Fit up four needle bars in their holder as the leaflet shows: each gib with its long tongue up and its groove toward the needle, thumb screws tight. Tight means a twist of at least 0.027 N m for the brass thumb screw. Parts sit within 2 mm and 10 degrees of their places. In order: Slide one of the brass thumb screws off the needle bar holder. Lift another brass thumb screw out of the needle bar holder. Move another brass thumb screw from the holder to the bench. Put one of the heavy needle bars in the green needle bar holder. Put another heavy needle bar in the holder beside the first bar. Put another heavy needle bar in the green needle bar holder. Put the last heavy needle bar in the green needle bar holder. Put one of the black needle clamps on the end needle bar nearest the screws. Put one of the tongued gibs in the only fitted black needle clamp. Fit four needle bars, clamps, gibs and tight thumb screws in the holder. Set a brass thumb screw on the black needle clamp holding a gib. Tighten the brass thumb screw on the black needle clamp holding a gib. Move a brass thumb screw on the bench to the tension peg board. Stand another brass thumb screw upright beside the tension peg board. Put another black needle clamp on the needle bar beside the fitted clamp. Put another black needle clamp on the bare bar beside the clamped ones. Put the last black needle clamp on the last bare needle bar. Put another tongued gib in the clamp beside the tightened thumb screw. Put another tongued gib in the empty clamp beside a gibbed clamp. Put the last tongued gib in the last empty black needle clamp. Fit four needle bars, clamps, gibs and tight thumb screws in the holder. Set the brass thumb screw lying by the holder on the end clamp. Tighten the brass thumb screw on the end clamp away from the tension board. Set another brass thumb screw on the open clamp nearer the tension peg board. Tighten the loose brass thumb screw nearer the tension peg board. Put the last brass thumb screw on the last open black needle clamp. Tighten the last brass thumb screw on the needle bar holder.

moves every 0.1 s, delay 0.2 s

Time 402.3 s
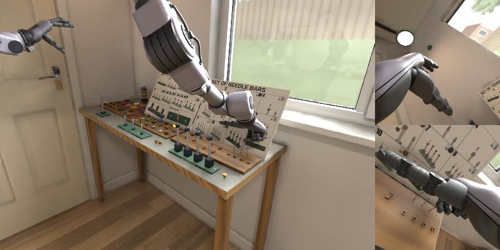C521 R563593441500600500571500571000t623519541i520531588m505533582r489537559l473536554e494502378 L371496506549537579468592476096t515512623i526395624m505394625r484394622l460398603e310479393

R500507500
R500508501
R500509501
R500510500
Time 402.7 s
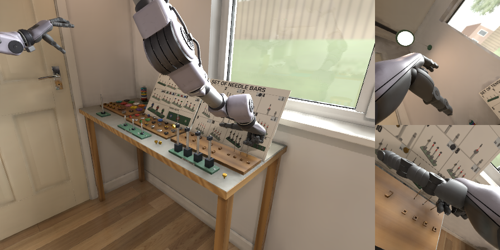C521 R563596441500600500571500571000t623519541i520531588m505533582r489537559l473536554e494503380 L371496506549537579468592476096t515512623i526395624m505394625r484394622l460398603e310479393

R500510499
R500508500
R500506500
hold
